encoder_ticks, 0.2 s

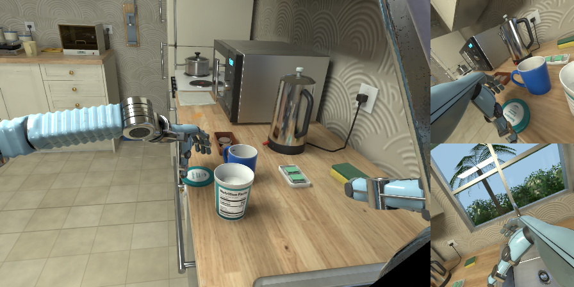R joints 9 104 44 140 -116 85 -37, 471 -281 328, 72 52 -45, 58 -81 -1, 108, tips 16 23 126, 25 155 127, 7 155 127, -11 156 122, -28 156 103. L joints 77 54 -56 81 45 -61 66, 752 181 57, 7 -18 -98, -98 -21 -4, 108, tips 16 -23 126, 25 -155 127, 6 -155 127, -11 -156 122, -28 -156 103. Torso joints 324. Camera 240 -226 438, 74 50 -45, 58 -81 5
2147,3233,2543,3645,724,3012,1628,108,16,23,126,25,155,127,7,155,127,-11,156,122,-28,156,103,2926,2666,1413,2970,2562,1355,2796,108,16,-23,126,25,-155,127,6,-155,127,-11,-156,122,-28,-156,103,324

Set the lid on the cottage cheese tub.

2147,3232,2544,3645,724,3012,1628,108,16,23,126,25,155,127,7,155,127,-11,156,122,-28,156,103,2957,2632,1384,2939,2557,1304,2764,108,16,-23,126,25,-155,127,6,-155,127,-11,-156,122,-28,-156,103,324
